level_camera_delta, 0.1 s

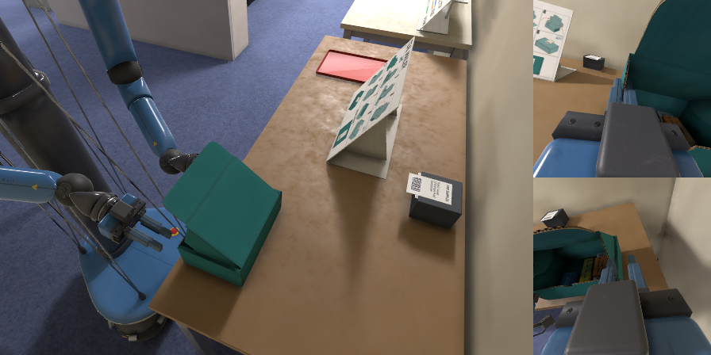R -233 611 351, 87 31 -38, -40 1 -92, 24. L -72 627 562, 92 -16 -35, -36 -5 -93, 6. Base. Camera 1547, 0 75 66, 100 0 0

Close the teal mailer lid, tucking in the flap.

R496497498504499511500 L501503501500500502494 B500500500
